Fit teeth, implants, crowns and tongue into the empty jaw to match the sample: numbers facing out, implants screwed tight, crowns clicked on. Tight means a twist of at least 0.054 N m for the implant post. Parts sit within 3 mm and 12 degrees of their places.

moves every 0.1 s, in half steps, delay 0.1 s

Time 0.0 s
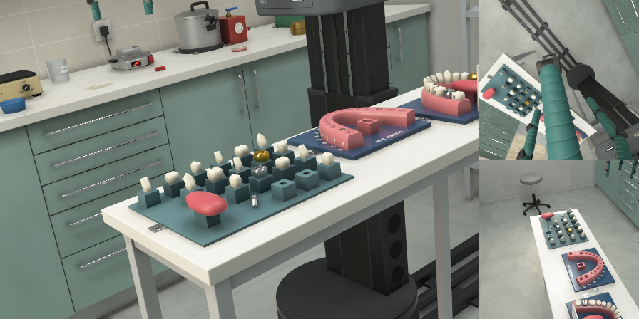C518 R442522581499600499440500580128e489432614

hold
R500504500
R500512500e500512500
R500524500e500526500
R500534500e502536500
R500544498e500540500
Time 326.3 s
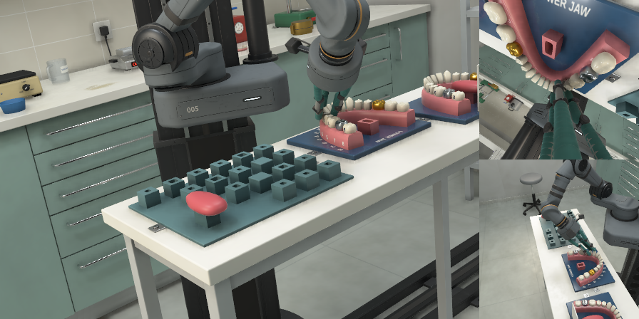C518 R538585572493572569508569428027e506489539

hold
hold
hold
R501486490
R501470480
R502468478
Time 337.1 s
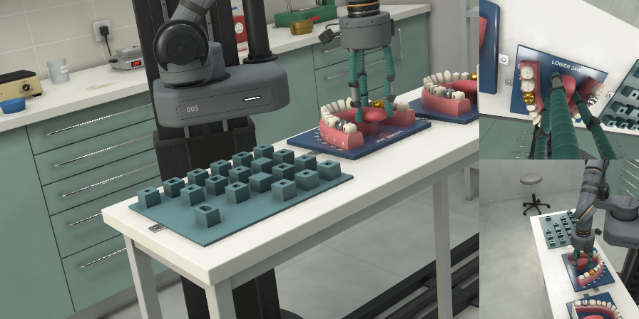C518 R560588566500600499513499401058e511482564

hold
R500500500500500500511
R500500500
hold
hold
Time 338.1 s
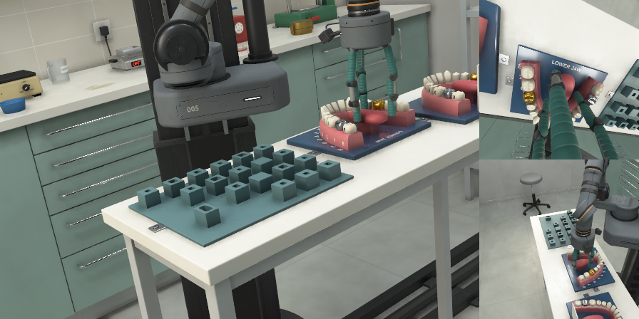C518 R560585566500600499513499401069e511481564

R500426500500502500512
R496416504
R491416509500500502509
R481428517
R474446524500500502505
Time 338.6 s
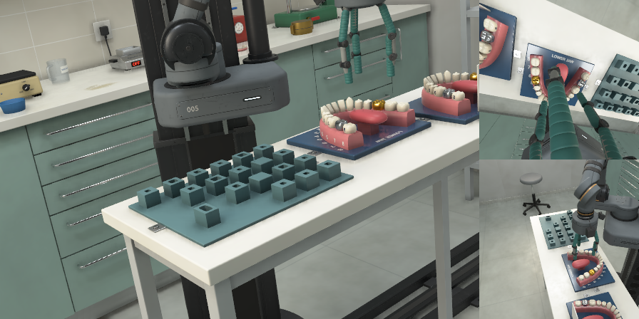C518 R559564568501600500513500401088e503474563

R474464524
R481480517
R491492509
hold
R500500500
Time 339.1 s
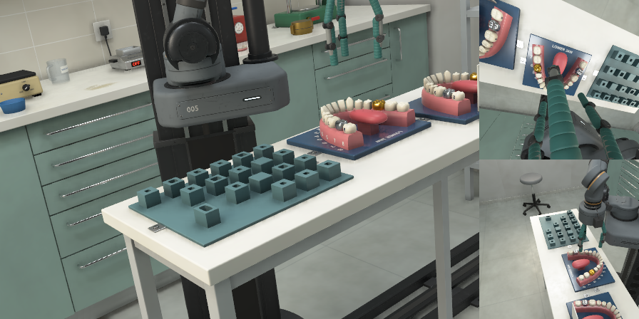C518 R554557572500600500513500401090e496471564

hold
hold
hold
hold
hold
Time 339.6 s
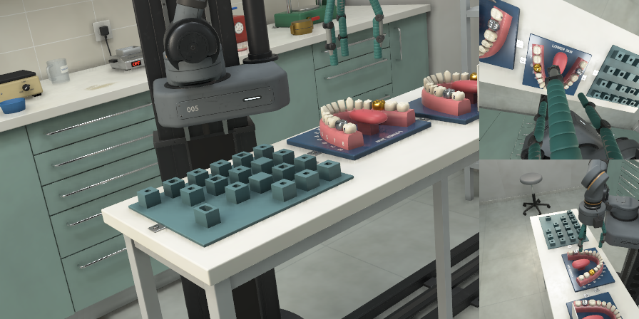C518 R554558572500600500513500401090e497471564

hold
hold
hold
hold
hold
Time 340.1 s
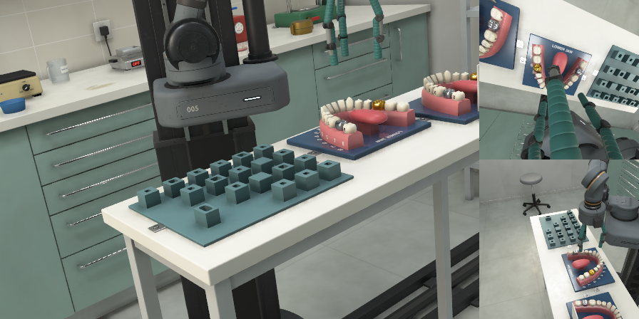C518 R554558572500600500513500401090e497471564

done
